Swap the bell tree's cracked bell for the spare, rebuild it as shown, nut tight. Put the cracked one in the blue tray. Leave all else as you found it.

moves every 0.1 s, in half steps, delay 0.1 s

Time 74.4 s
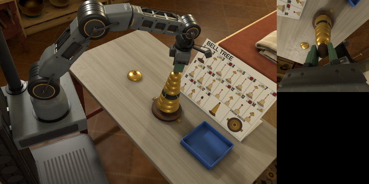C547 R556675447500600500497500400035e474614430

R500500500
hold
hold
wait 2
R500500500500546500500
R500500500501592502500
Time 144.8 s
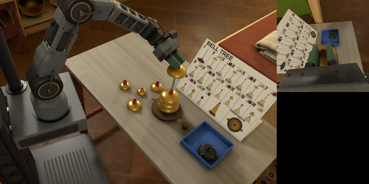C547 R557670446569542441435500424021e459607439

R500510500
R500510500
R500510500
R500510500
R500510500500502500500
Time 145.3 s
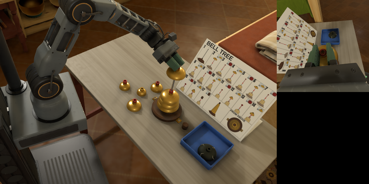C547 R557673446569542441435500424021e460607440

R500508500
R500508500
R500508500
R500506500
hold
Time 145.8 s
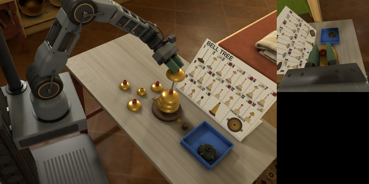C547 R557675446569542441435500424021e462608441

hold
R499512498
R500528500
R500546500
R500560500
R500572500
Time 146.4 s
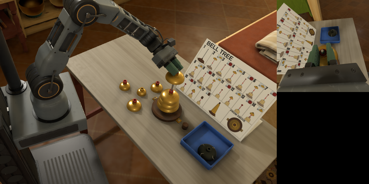C547 R557682446568543441435500424021e465611443

R500576500
R499574498
R497566499
R497552499
R500536500
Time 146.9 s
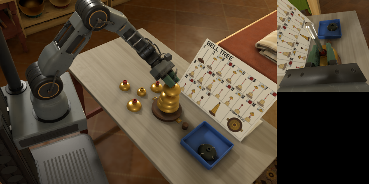C547 R557701446569542441435500424021e473618447

R500518500
R500506500
hold
hold
R500502500500500500515
hold
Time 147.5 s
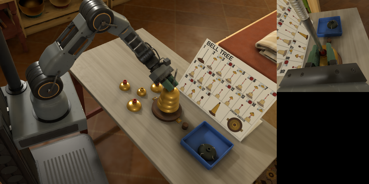C547 R557704446569542441435500424021e474620448

hold
hold
hold
hold
R488496509
R471496519
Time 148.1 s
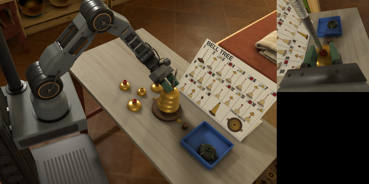C547 R557704446569542441435500424036e474619448

R447498530
R428506537
R412516538
R403526537498502501500
R398536531498504501500
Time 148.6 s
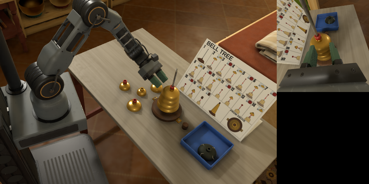C547 R540706455569542441435500424036e466617454

R397542527500504500500
R399548522500504500500
R402552519500504500500
R413556513501504502500
R426556508
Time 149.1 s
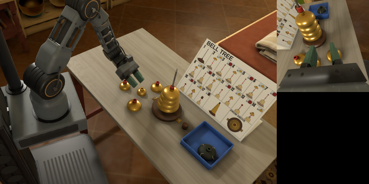C547 R514717461567542439433500426036e459620465

R453548500
R475538494
R492522495
hold
hold
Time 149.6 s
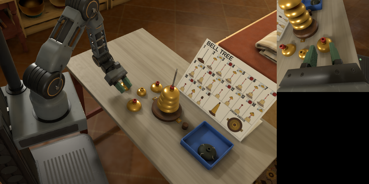C547 R505727461566542438432500427036e459625471

hold
R508504493
R515510484
R526518473
R535524468
R538528465
